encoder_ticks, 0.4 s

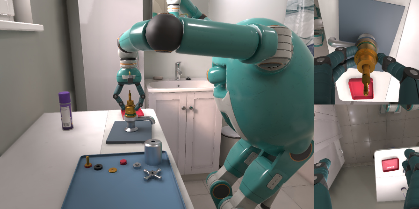R joints -59 105 124 124 -52 111 142, 275 -343 329, 0 0 -100, 0 100 0, 126, tips 0 -75 146, 12 74 147, -12 74 147. L joints 116 44 -82 95 -83 83 78, 493 26 110, 0 0 -100, 100 3 0, 32, tips 0 25 145, 12 -23 146, -12 -24 146. Torso joints 400. Base. Camera 469 931 374, -8 -96 -28, -100 9 0
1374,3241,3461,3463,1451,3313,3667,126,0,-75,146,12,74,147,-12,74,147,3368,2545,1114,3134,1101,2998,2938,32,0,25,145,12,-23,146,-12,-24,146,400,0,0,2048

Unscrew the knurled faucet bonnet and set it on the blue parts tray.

1374,3240,3461,3464,1452,3313,3666,126,0,-75,146,12,74,147,-12,74,147,3382,2550,1101,3141,1110,2987,3529,17,0,-5,131,12,2,137,-12,0,137,400,0,0,2048
